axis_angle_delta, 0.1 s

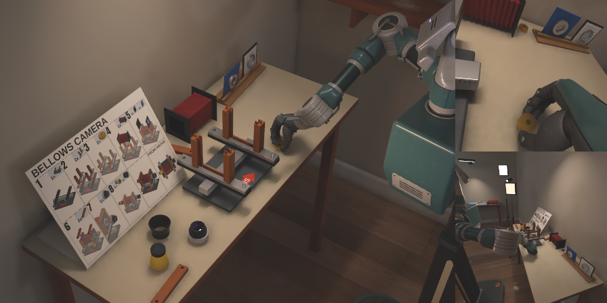R 523 -27 17, 6 16 -99, 93 -37 0, 23, tips 15 27 124, 23 66 125, 6 65 125, -10 43 56, -22 42 51. Base. Camera -349 1142 1293, 51 -54 -67, -73 -68 0

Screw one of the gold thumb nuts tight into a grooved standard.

position: -0.2 0.3 2.7; rotation: 0.03 0.03 -1.00 2.2; gripper: 0.8; thumb: 0.0 1.0 -0.2; index: -0.1 -0.4 -0.1; middle: 0.0 -0.5 -0.2; ring: 0.0 0.0 0.0; little: 0.0 0.0 0.0
